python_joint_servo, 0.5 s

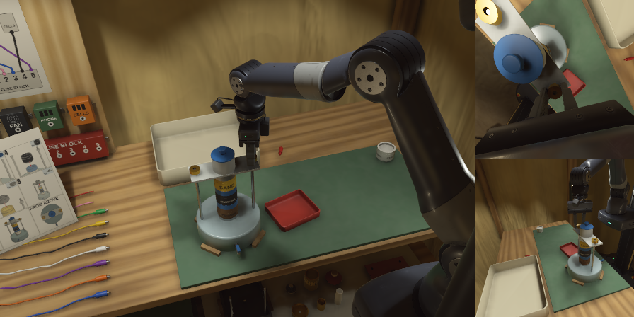R joints -32 45 63 0 72 -39, 525 290 1059, 0 0 -100, 94 -33 0, 27. Torso joints 582. Base. Camera -299 498 1761, 75 -16 -64, -24 -97 -5
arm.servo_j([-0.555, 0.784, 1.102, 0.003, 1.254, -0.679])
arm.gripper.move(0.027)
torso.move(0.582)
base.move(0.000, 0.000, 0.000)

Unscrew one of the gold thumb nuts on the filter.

arm.servo_j([-0.553, 0.786, 1.099, 0.002, 1.259, -1.779])
arm.gripper.move(0.021)
